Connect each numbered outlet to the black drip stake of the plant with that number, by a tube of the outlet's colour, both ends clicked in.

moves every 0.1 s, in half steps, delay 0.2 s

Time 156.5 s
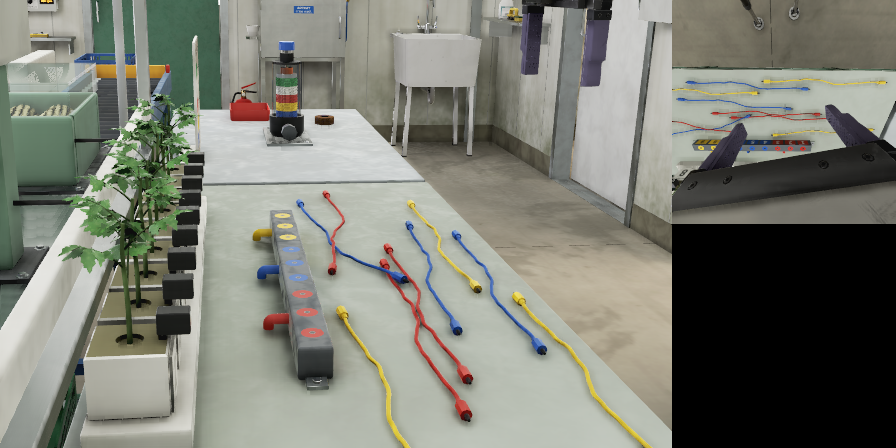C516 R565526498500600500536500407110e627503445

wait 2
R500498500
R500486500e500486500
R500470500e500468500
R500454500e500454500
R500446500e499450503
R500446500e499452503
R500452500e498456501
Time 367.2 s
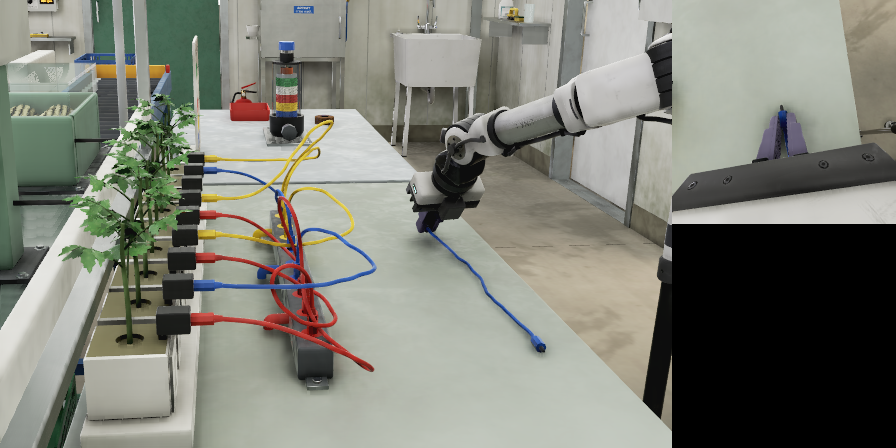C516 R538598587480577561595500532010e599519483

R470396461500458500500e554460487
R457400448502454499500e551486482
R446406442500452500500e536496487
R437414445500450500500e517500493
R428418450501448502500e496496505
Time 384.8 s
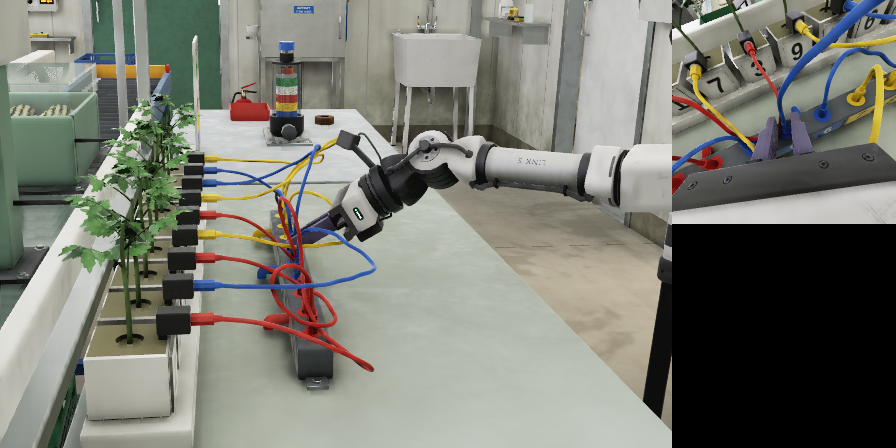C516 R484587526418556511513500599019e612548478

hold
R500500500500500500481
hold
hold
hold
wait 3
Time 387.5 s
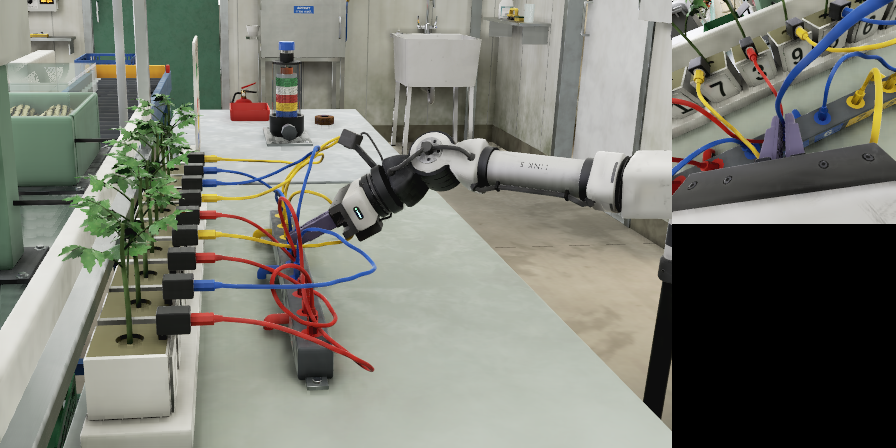C516 R484587526416554511513501599006e613551478

R498504501e493484499
R498502501e494492501
Re496500502
hold
hold
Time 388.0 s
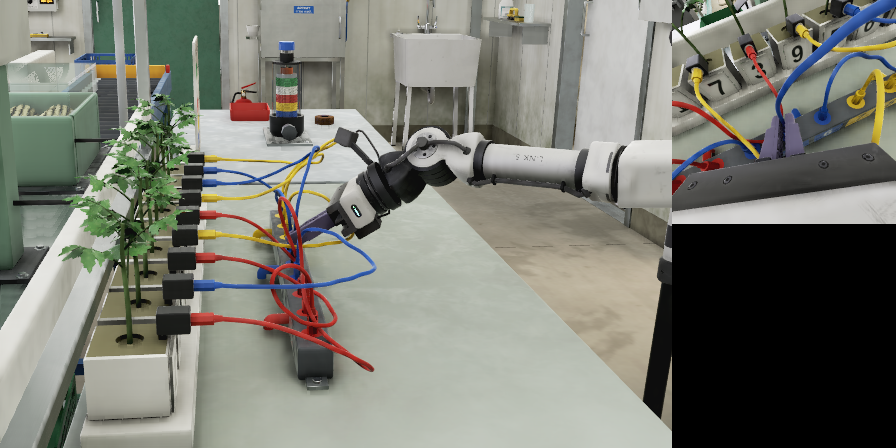C516 R483587526418556511513500599006e612548478

R498502501500500500519
hold
hold
hold
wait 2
R502498499
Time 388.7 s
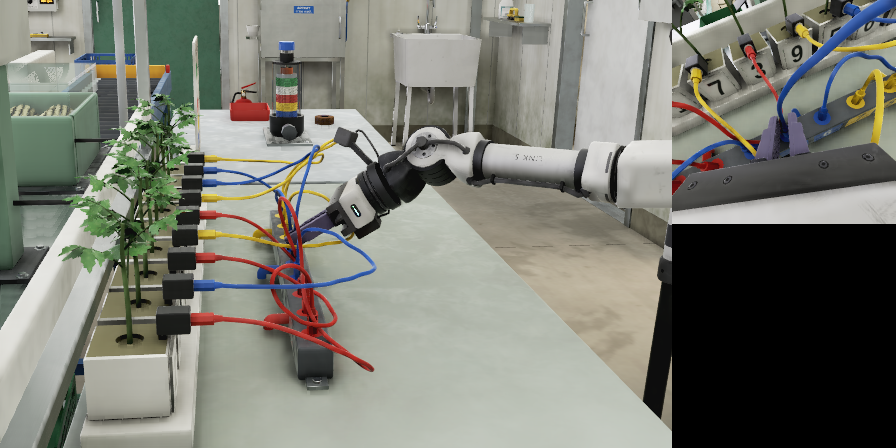C516 R483587526418556511513501599020e611548478

R512488498
R525476496
R542458493
R558444494
R572434495e561450479
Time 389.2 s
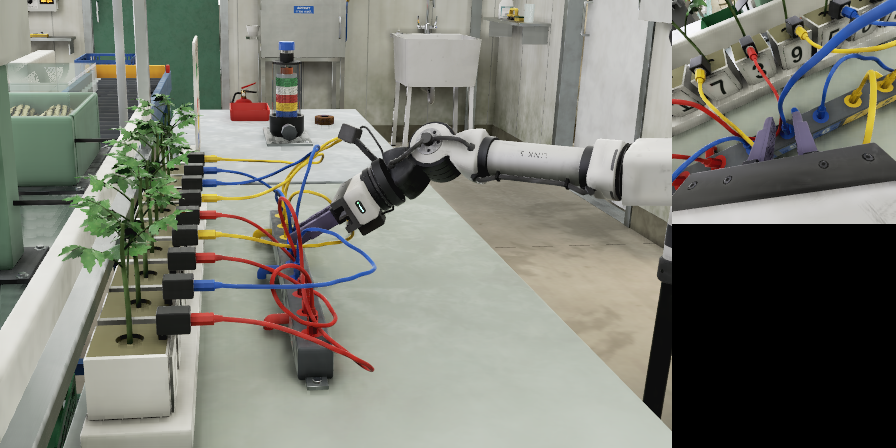C516 R487584526418556511513501599025e616545476

R584430496502500499535
R592432498500494496500
R598438500499488494500
R600444505499484489500
R600446508500482487500e556438499
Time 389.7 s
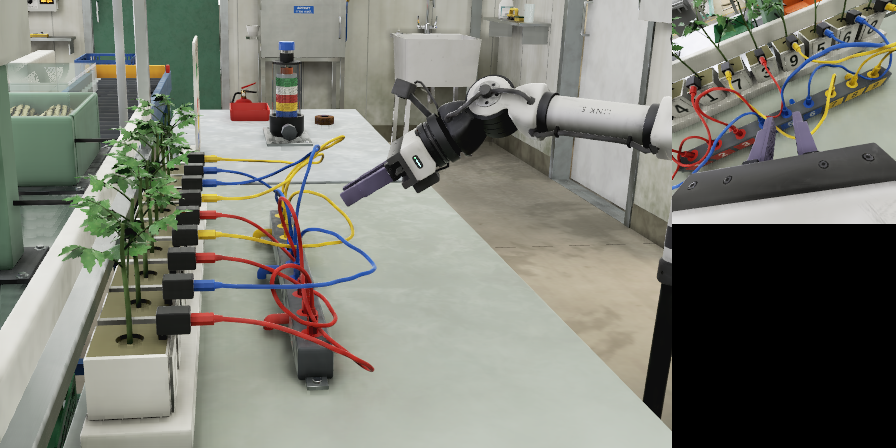C516 R505568524418556509511500599025e630536472

R590454511500480484500e540430503
R575462510501478481500
R557474508502482483500
R540480506501488486500
R522488504500492491500
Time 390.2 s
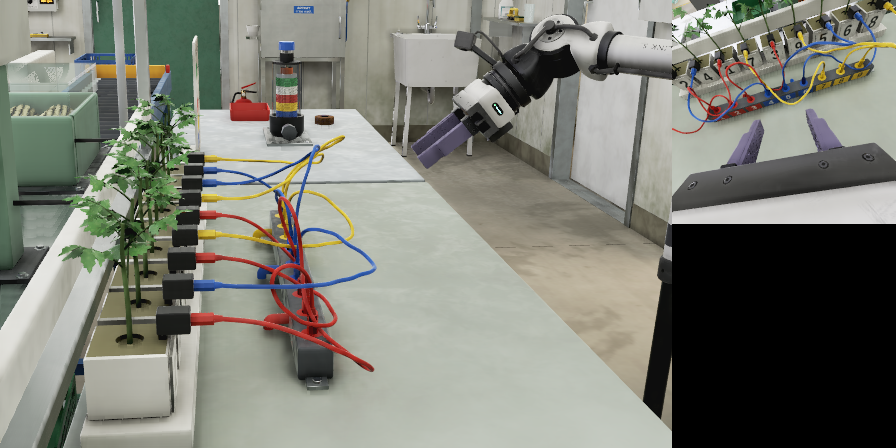C516 R530554526426567495493500600060e644518472

R512494501500494496500
R505498502
hold
hold
hold
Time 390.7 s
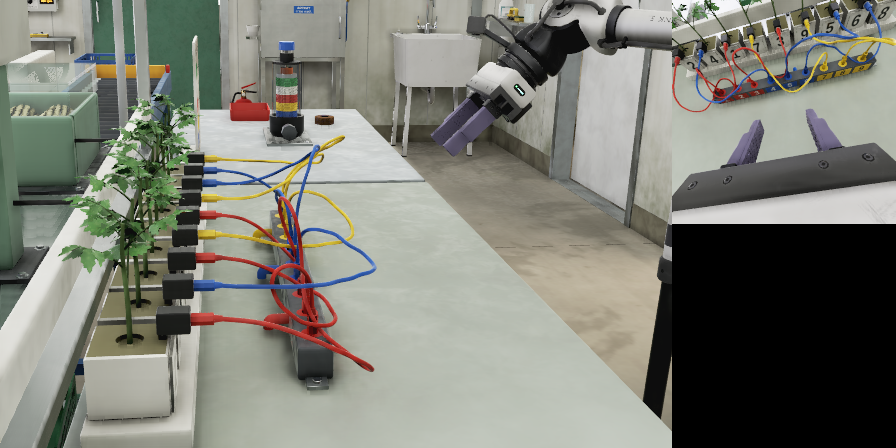C516 R535551527430571491487500599060e644515473

hold
hold
hold
hold
hold
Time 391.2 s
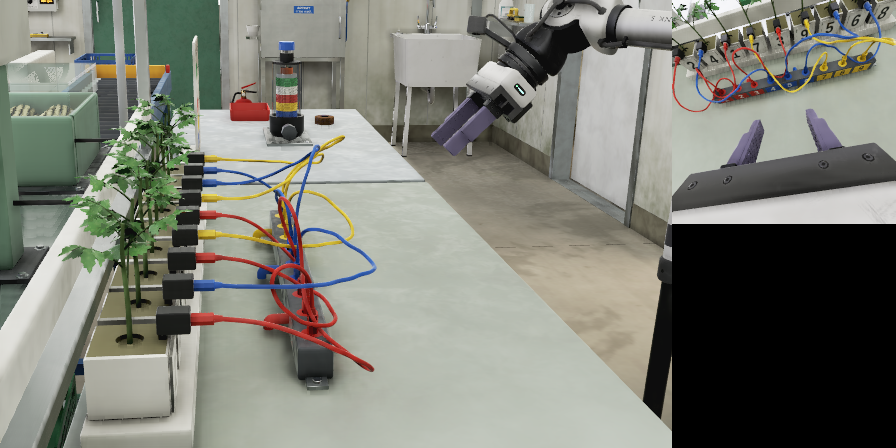C516 R535551527430571491487500599060e644515473

hold
hold
hold
hold
hold
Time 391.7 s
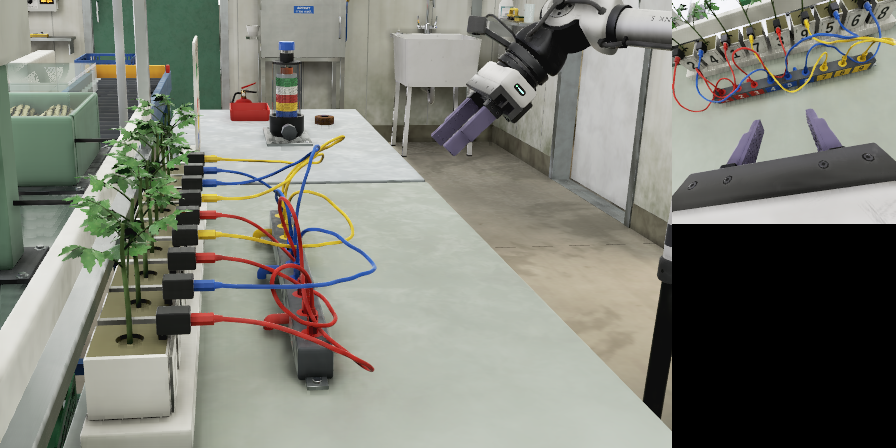C516 R535551527430571491487500599060e644515473

done
